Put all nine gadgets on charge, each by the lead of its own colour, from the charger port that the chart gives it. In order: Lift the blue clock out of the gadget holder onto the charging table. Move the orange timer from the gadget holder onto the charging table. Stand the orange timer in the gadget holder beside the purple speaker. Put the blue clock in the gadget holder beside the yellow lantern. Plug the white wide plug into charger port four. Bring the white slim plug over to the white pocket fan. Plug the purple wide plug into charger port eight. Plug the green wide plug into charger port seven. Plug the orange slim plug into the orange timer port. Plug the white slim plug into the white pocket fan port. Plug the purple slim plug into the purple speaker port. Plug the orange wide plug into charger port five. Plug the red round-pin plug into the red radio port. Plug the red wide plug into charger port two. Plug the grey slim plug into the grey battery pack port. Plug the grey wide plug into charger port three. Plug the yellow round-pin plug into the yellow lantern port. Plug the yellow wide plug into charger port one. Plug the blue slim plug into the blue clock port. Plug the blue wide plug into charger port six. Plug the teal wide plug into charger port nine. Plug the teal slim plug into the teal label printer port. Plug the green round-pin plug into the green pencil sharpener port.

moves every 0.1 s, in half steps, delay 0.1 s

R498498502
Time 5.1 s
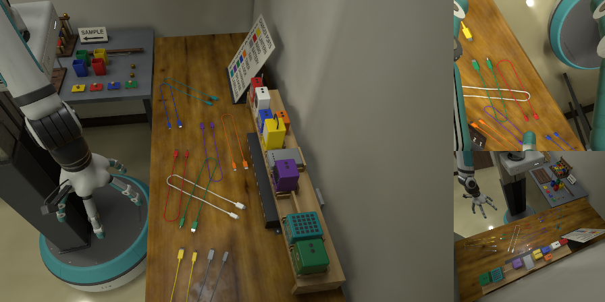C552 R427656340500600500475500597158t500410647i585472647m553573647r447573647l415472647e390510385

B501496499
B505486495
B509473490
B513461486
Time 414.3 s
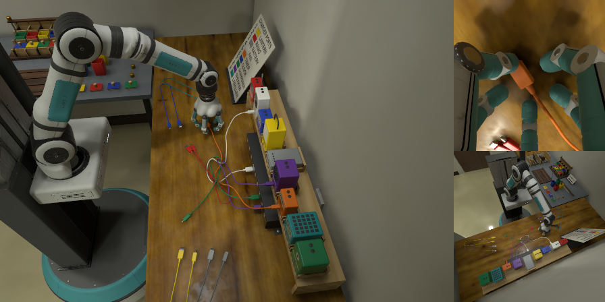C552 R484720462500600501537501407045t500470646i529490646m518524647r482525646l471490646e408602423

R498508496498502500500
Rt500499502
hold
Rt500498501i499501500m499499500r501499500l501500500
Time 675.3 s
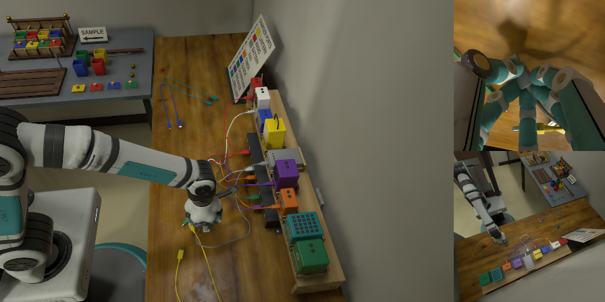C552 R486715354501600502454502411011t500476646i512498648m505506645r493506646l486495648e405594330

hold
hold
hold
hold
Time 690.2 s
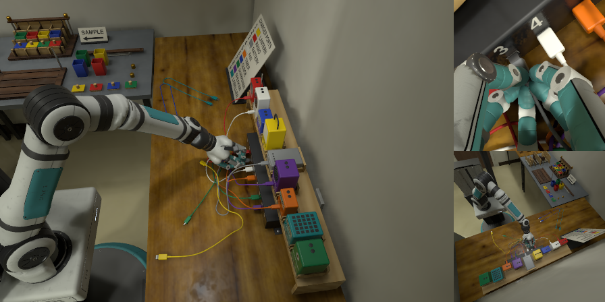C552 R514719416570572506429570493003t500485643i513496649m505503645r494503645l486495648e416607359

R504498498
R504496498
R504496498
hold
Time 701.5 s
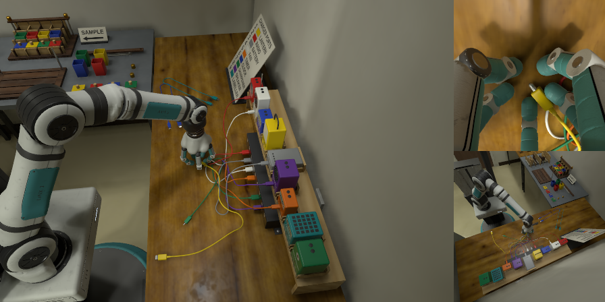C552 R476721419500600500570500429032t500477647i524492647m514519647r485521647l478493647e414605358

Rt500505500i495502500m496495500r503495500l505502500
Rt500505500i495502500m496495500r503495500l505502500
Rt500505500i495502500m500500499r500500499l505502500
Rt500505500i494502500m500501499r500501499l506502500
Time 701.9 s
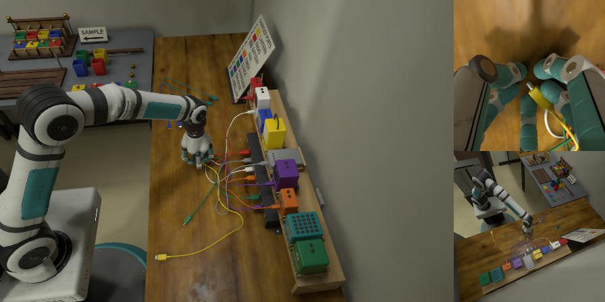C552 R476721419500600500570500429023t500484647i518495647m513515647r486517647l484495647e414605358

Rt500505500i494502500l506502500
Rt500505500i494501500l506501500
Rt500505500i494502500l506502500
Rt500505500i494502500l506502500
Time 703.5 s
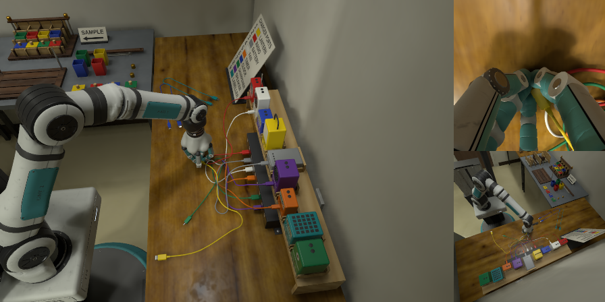C552 R476720419500600500570500429016t500491647i509500648m513514647r488515646l493500649e414605358

Rt500497498i501498498m495496499r504496499l497499498
Rt500494499i504497499m495496500r505496500l493498498
Ri504498499r505495500l492498498
Rm494497498r506495499l493498498
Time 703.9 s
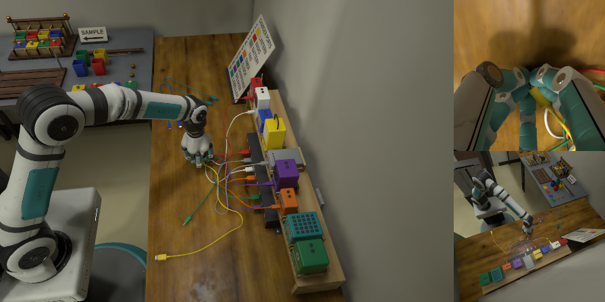C552 R476721419500600500570500429017t500486646i512497647m512512648r487513648l488498647e414605358

Rm494497498r507496498
Rm493497497r508496497l499499500
Rt500501500i500500501m491497497r508496497l501500501
Ri499500500r509496497l502500501
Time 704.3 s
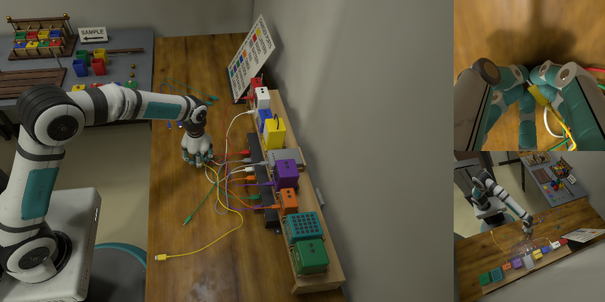C552 R476721419500600500570499429016t500485646i513497647m512511648r488512648l485497646e414605358

Ri499500500m490497497r510496497
Rm489497496r510496496
Ri497501500m492498498r507497498l502500500
R496500500t500504500i494502500m495499498r505498498l505501500
R494498504r504499498l506501499
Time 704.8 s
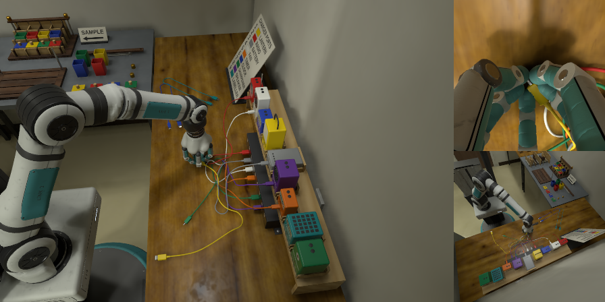C552 R476721419500600500570499429015t500486646i512496647m512511648r488511648l487496647e414605358

R488498510t500504500i493503501m495499498l506502499
R482496516t500505500i498501499l508502502
R477496521t500505500
R475500525t500507499i499499497r505498498
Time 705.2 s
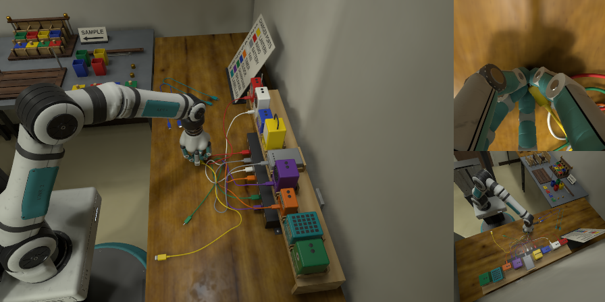C552 R473720422500600500570500429015t500489648i509498649m512512649r487513649l491498651e412605359

R473502527t500504498i492501498m493495497r507495497l508501496
R471500527t500505496i490502496m492493495r508493495l509501494
R473500525t500504496i489502496l509501495
R477500521
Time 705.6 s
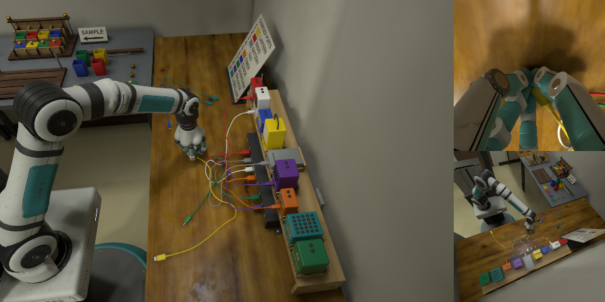C552 R468720428500600500570500429014t500490648i509499649m513513649r488513648l493500650e411605362

R484500516t500504497i491502496
R488500510r507494496l508502496
hold
Rt500504498i492502496
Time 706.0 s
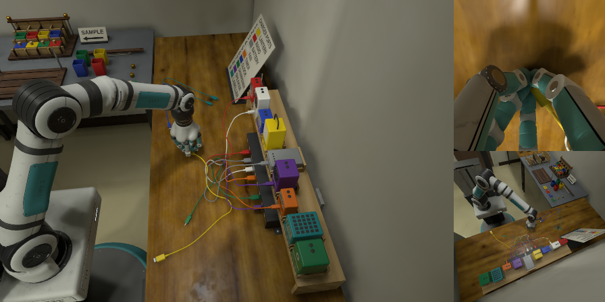C552 R465720431500600500570500429014t500490647i508499649m513513649r488513648l493499650e410606363

hold
hold
Rt500503498i493502496l507502496
Rt500499498i498500497m494497496r505497496l501500497
R498498498t500492499i508498498m498502498r501502498l490497499
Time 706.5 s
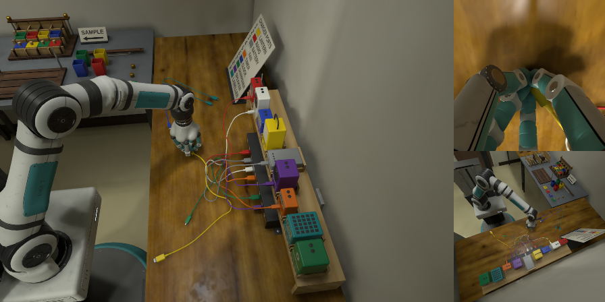C552 R465720431500600500570500429016t500488646i508498648m513513648r488513648l492499649e410606363

Rt500488499i513496498m500505498r499505498l485495498
Rt500490500m500505499r499505499l486496498
Rm500505499r500505499
Rl496498500
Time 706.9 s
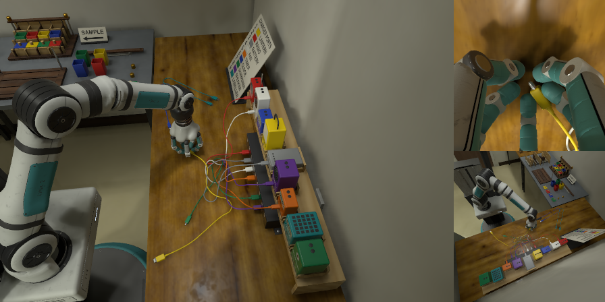C552 R465720431500600500570500429029t500477646i520495647m513518647r487518646l479495647e410606363

Ri502499500m499502499r501502500l499499500
Rt500497500i504498500m501504499r499504500l497498500
Rt500497501i504497500m502505500r498504500l497498500
R500496498r498504500
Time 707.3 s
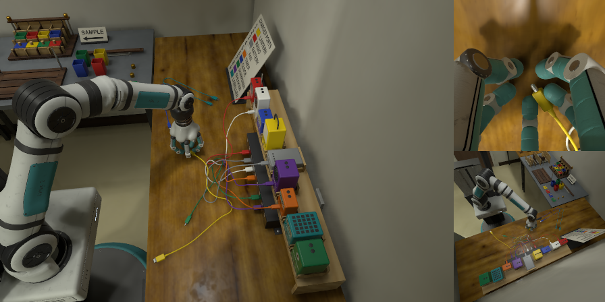C552 R465720431500600500570500429037t500474646i524493646m515522646r485522646l476493647e410606363

Rm501500500r499500500
R498496498t500498500i503499500m502500500r498501500l497499500
R498492500t500497500i503499500l497499500
R500486498t500498500l498499500
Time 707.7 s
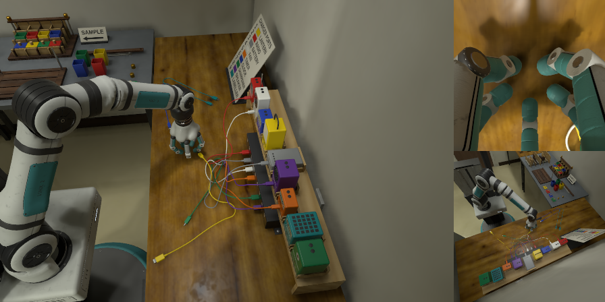C552 R465720431500600500570500429040t500472647i526491646m516523646r484523646l474492647e410605362

R506474490t500496500i504499500m502503501r498503501l496498500
R514464480t500498500i502499500m501502501r499501501l498499500
R521456475494500494500t500495500i505499500m503504500r497504500l495499500
R523452473490500490500
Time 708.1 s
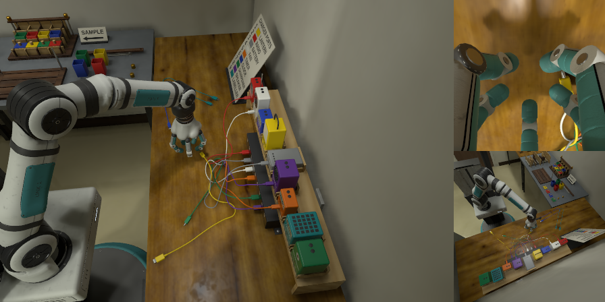C552 R468713428502600498570498429046t500469647i529490647m518525647r482525647l471490647e409603359

R519456478492500494500i503499500l497499500
R512468484
R504482492
hold
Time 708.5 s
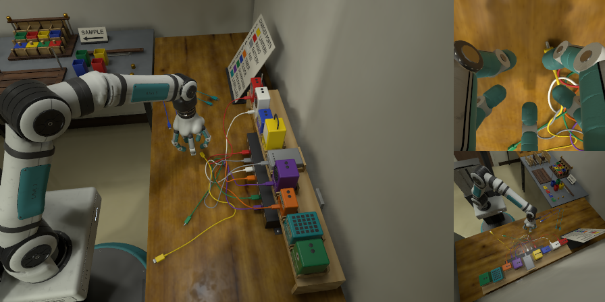C552 R471706425504600495570493429052t500466647i532490647m520527646r480528646l468490647e408602357

R498498498
hold
R502498498500502498500
R510498498500510498500
R518498498500518500500
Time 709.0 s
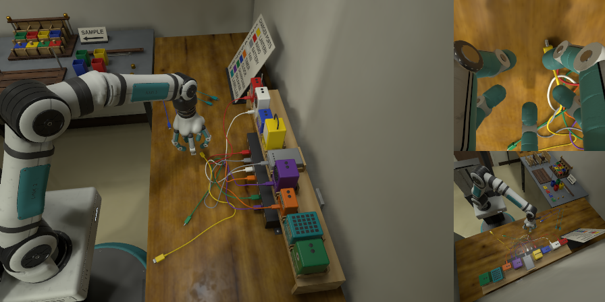C552 R472706425505600495569493428052t500466647i532489647m520527646r480528646l468489647e408602357

R526498499500528500500
R530498499500534500500
R528500499500530500500
R522498499502520500500
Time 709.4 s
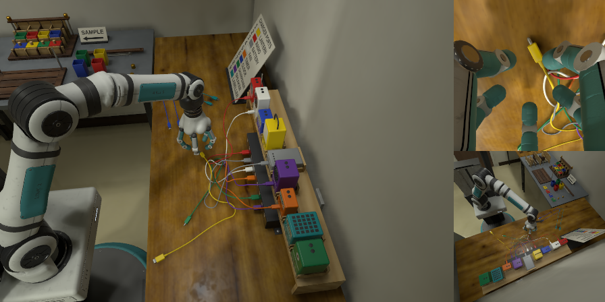C552 R478706425503600494552493415052t500466647i532489647m520527646r480528646l468489647e412605360

R512498498502510500500
hold
hold
R496500500t500501500l501500500
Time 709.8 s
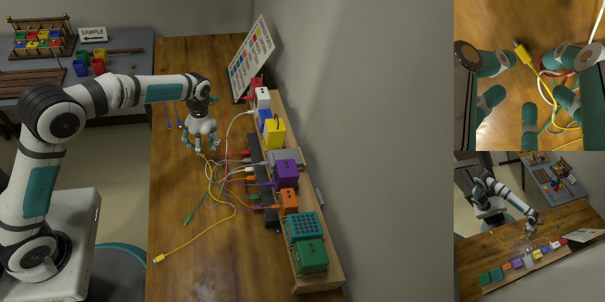C552 R480706425503600494546493411052t500466647i532489647m520527646r480528646l468489647e413606360

R492516508502504500500t500505500i496501500m498498500r502497500l504501500
R486534518506508502500t500506500i495502500m497497500r502496500l505502500
R483542524508510504500t500505500m497497500r502496500l505502500
R483542522508510504500i496501500m498496500r503496500l504501500
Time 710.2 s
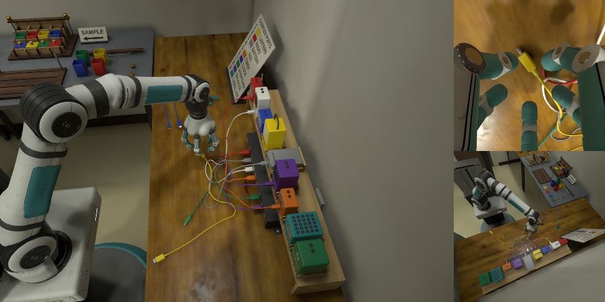C552 R478711428501600496542496409045t500471647i529491647m518525646r482525646l471491647e414607362

R490534512506506502500t500503499i497501499m499497499r502498499l504501499
R496526502t500504498i495501498m498496498r503496498l505502498
R500520498t500501500i499500500m499499500r501499500l501500500
R500516498t500499501r500500501l499500501
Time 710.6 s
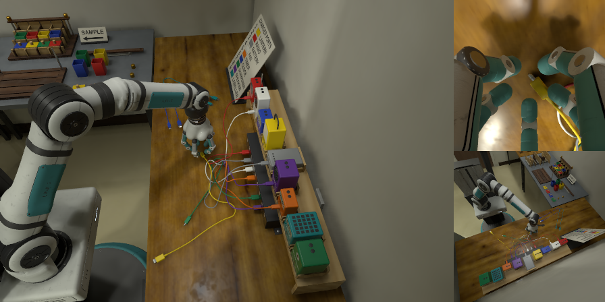C552 R477719431500600499539500408036t500475646i525492645m516521645r484521645l476492646e416609364

R498510498t500498501
R498506498
hold
Rt500502500i499501500r501499500l502501500
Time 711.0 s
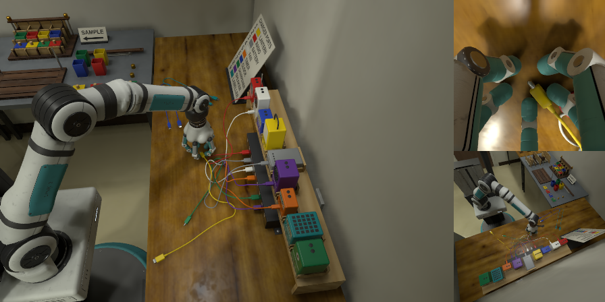C552 R477721431500600500539500408038t500473647i526491646m516522646r484522646l475492647e416610364

Rt500505500i496502500m498497500r503496500l505501500
hold
Rt500505500i495501500m498497500r503496500l505501500
Rt500505500i495501500m497497500r503496500l505502500
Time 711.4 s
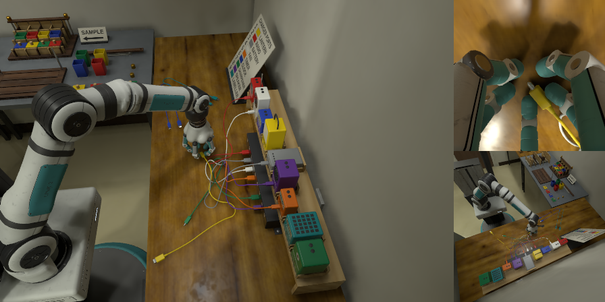C552 R477721431500600500539500408030t500478647i522493647m514519646r487519647l479493647e416610364

Rt500505500i495501500m497497500r503496500l505502500
Rt500505500i495502500m500501500r501500500l505502500
Rt500505500i495502500r500501500l505502500
Rt500505500i495502500l505502500
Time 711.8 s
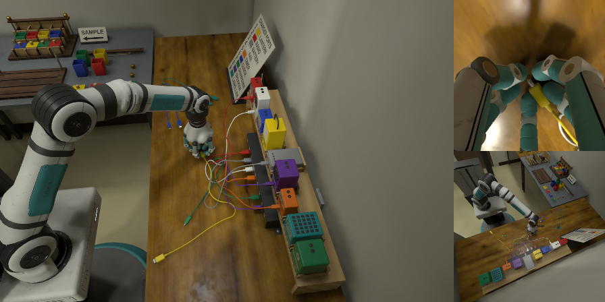C552 R477721431500600500539500408024t500485647i516495647m514519647r487517647l485495647e416610364

Rt500505500i495502500l505502500
Rt500505500i495502500l505502500
Rt500505500i495502500l506501500
Rt500506500i494501500l506501500
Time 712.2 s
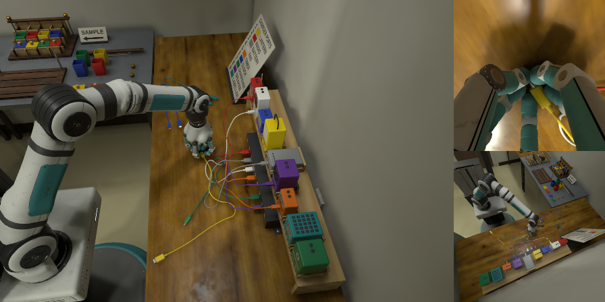C552 R477721431500600500539500408022t500490647i512497647m515520647r487518647l489497648e416610364

Rt500506499i493502500l508502501
Rt500504498i492502500r501498499
Rt500506496i493501495m497496498r504495497l507501494
hold
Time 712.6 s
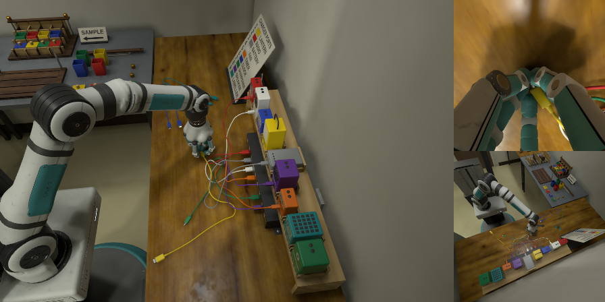C552 R477720431500600500539500408018t500491648i509500649m514519646r488516646l492500649e416610364

Rt500507496i493500494m496495498r504495498l508501493
Rl507499496
Rt500505498i493499497
hold
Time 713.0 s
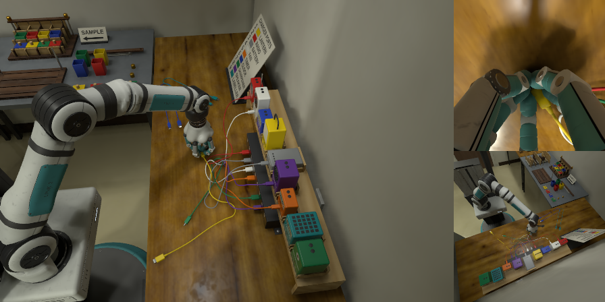C552 R477721431500600500539500408016t500493647i509500647m514517646r488514646l491500647e416610364

hold
hold
Rt500503498i496498497m496497499l505499497
Rt500498499i500497499m495495500r504497500l500497499
Rt500495499i503496499m494494500l497496499
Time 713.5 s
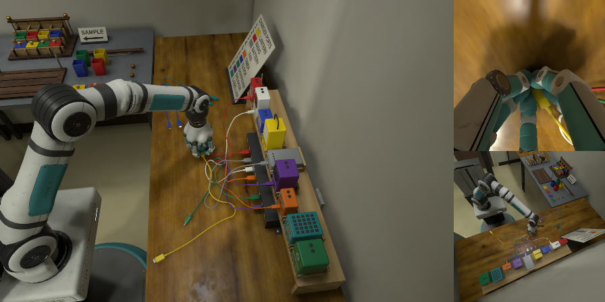C552 R477721431500600500539500408016t500491647i510499647m513516647r488514647l490499647e416610364

Rt500495500i502496500m494494500r504496500l497496500
Rt500497500m493494499r505497499
Rm493494498r507497499
Rm492494498
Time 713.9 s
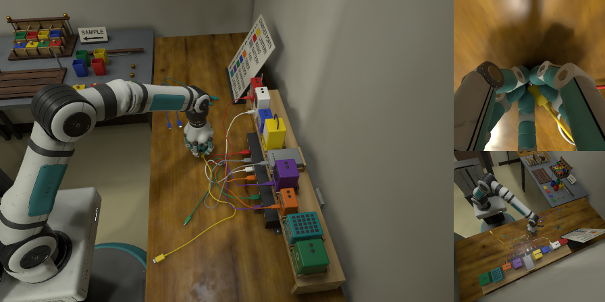C552 R477721430500600500539500408016t500487647i512496647m512513648r487511648l488496647e416610364

Rm492494497r509497498
Rm491495496r509498497
Rm491495496r510498497
Rm490495495r511498496
Rt500502500i498501500m492496497r509498497l502501500
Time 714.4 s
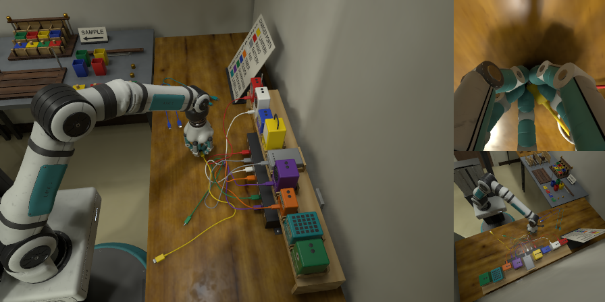C552 R477720430500600499539499408014t500487647i512496647m511511649r488510648l488496647e416610364

R496500500t500506500i495502500m494497498r506499498l505502500
R494498504m495498498l506502500
R492496514t500507499i493502501l507503501
R489496524t500504498i493502500m493495497r507497497l508502500
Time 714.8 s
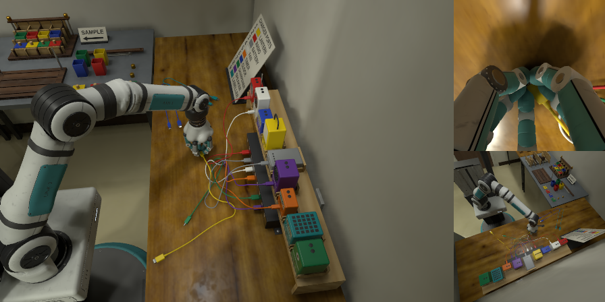C552 R477720431500600499539499408013t500489648i511497648m512512649r488511649l489497649e416610365

R485498532t500505496i493501495m491492495r509494495l507502494
R483498538t500505496l507501493
R481498544i494501494
R483498544
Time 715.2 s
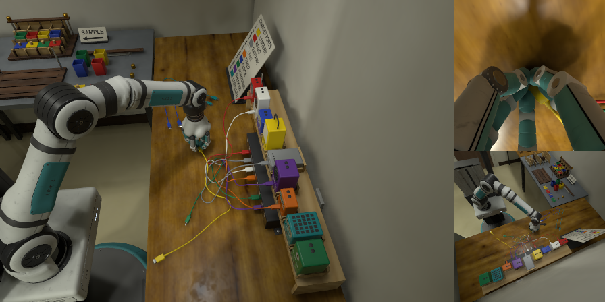C552 R473720440500600499539499408012t500491647i510498647m512511649r488511648l492497647e416613369

R483498540
R485498534
R489498526
R494500516l505502497
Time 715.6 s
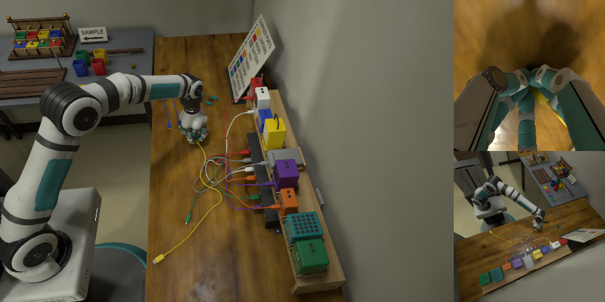C552 R471720448500600499539499408012t500490647i509498647m512511649r488511648l491498647e415615373

R494500506t500504498
Ri495501497
Rl505502497
Rl504502497
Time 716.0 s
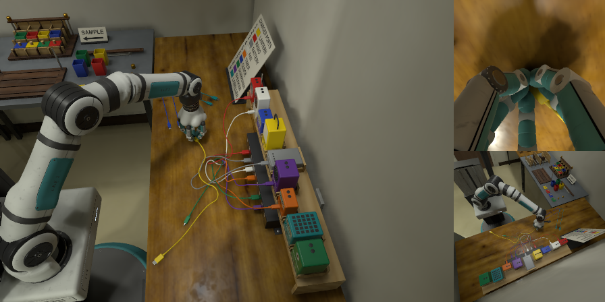C552 R470720449500600500539500408012t500490647i510498647m512511649r488511648l491498647e415616374

hold
Rt500503498m492494495
Rt500498499i500500499m494497496r506497497l499501499
Rt500491499i508498499m498503497r502503498l491498500
Rt500487500i512496500m501506498r499506498l487497500
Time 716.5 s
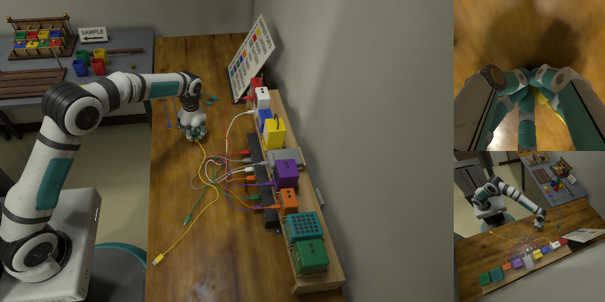C552 R470720449500600500539500408015t500487646i511497646m512512648r487512648l489497646e415616374

Rm501507498r500507498
R500496498m500506499r500506499l493498501
Rm500504499r500504499
Rm499503500l499499500
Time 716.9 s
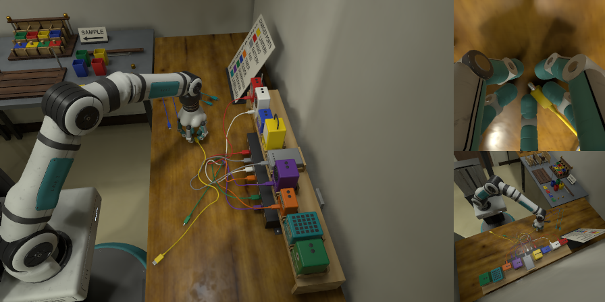C552 R470720449500600500539500408031t500477647i521494647m514519646r486519646l478495647e415616374

Rt500498500i503499500m501504500r499504500l497498500
Rt500497500i504498500m502505500r498505500l497498500
Rm502503500r498503500l497498500
Ri501499500m501500500r499500500l499498500
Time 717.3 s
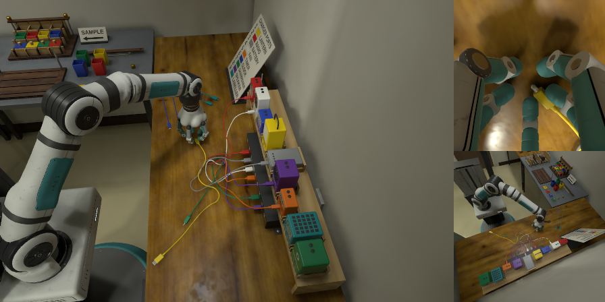C552 R470720449500600500539500408038t500474647i525492647m515523646r485523646l475493647e415616374

R498496498t500498500i502499500m501500501r499500501l498498500
R498494498t500497500i503499500m502500501r498501501l497499500
R500490496i502499500r499501500l498499500
R504476488t500496500i504498500m503503500r497503500l496499500
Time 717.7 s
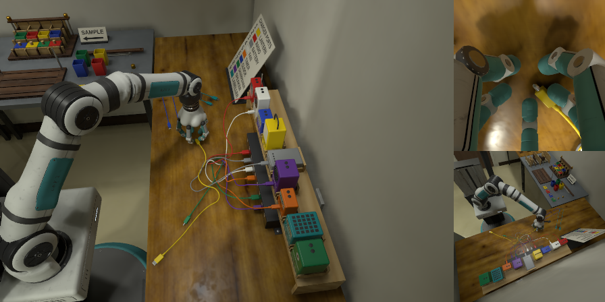C552 R470719449500600500539500408042t500471647i527491647m517523647r483524647l473491647e415615373

R511462476500502498500t500499500i502499500m501501500r499501500l498499500
R515452464492506496500t500496500i504498500m502504500r497503500l496499500
R517448462488508496500t500496500i504499500m502503500r498503500l496499500
R515456470490506498500
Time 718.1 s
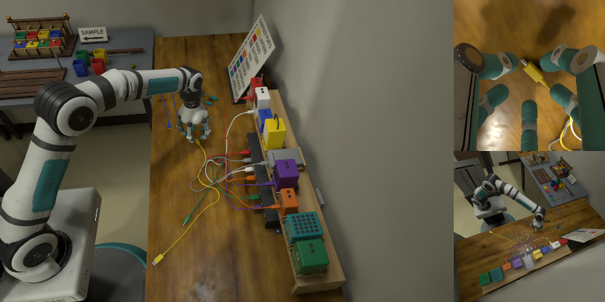C552 R473710443502600495536495407049t500467647i531490647m519526647r481526647l469490647e414612370

R511466478496502498500
R502482488
R498492496
hold
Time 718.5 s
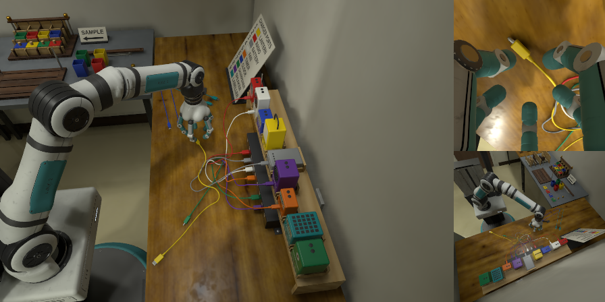C552 R475706440503600493535493406052t500466647i532490647m520527647r480528647l468490647e413610368

hold
R498522496508490504500t500502500i498501500m499499500r501498500l502501500
R498544494516480506500t500504499i493502498m496494498r504495498l506502498
R500548492512484504500t500501500i498500500m499499500r501499500l501500500
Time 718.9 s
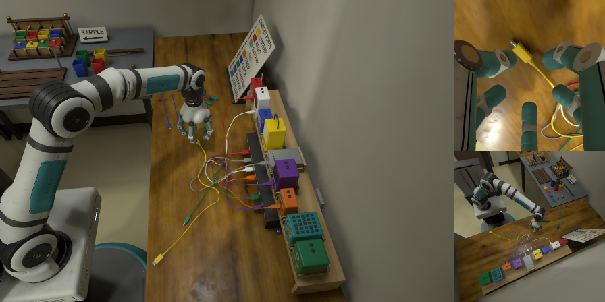C552 R475711440500600499542499409048t500468646i530490647m519526647r481526646l469490646e414610367

R500538496t500501500l500500501
R498528500r499501501l499499501
R498520498
R498514496
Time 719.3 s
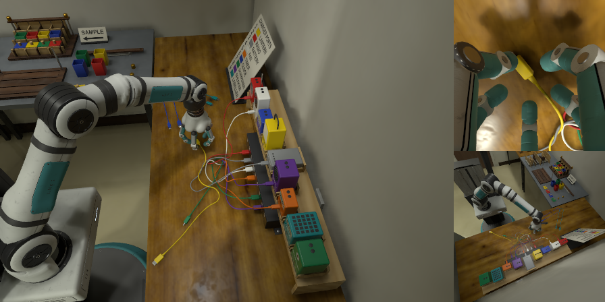C552 R475718440500600501544501410048t500468646i530490647m519526647r481526647l470490647e416612368

R498510498
R498508498
R498508498
R500508498
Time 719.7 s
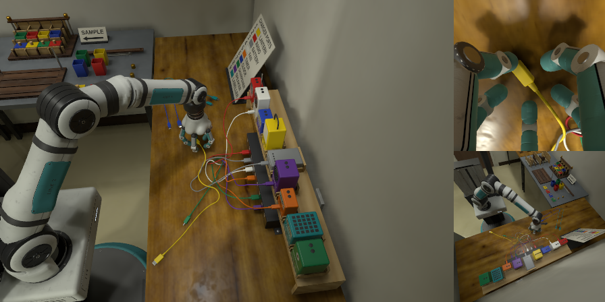C552 R475720440500600501544501410048t500468646i530490647m519526647r481526647l470490647e416612368

R500508498
Rt500499501
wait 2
Rt500498501i497501500m498496500r502497500l504502500
R500506496500500500500i495502500m497495500r503496500l505502500
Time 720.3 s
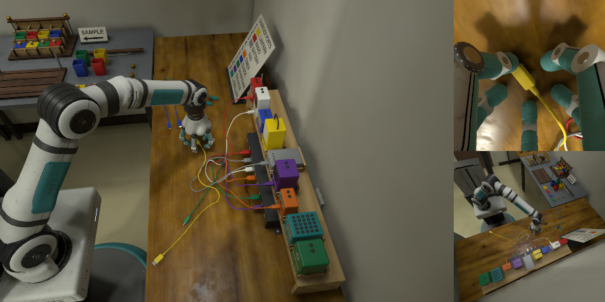C552 R475721440499600502544502410047t500469646i530490647m518526647r482525647l470490647e416613369

Ri495502500m497495500r503496500l505502500
Ri495502500m496495500r503496500l506502500
R498506496i495502500m496495500r503496500l506502500
Ri495502500m496495500r503496500l506502500
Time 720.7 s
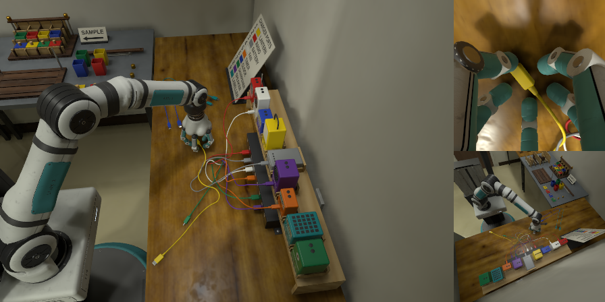C552 R475721440499600502544503410039t500468646i524492647m515520647r485521647l476492647e416612368

Ri495502500m496495500r503495500l506502500
Ri494502500m496495500r503495500l506502500
R498506496500500502500i494502500m497495500r503495500l506502500
Ri494502500m497495500r503495500l506502500
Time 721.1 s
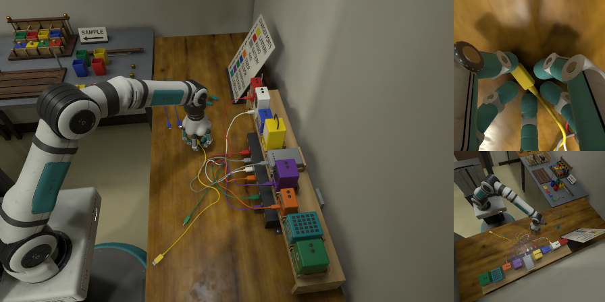C552 R475721440499600503544503410030t500468646i518494647m510515647r488516647l483494647e417612368

Ri495501499r503495499l504501499
R498508496500500500500t500502500i497501498m498497498r502498498l503501498
Ri498501498r501499499l503501498
hold
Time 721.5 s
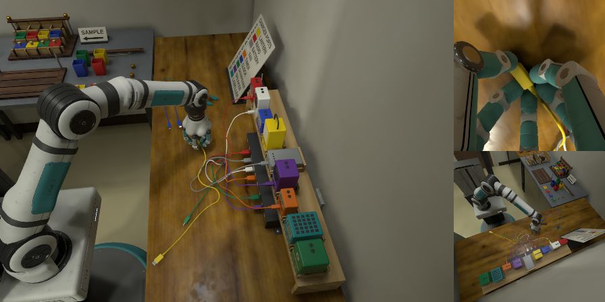C552 R475721440499600504544504411024t500468646i513496646m508511646r491511646l487496647e417612368

R498506496
hold
Rt500502500i498500499m498497499r501499499l504501498
R500500496t500503500i497500499r502498499
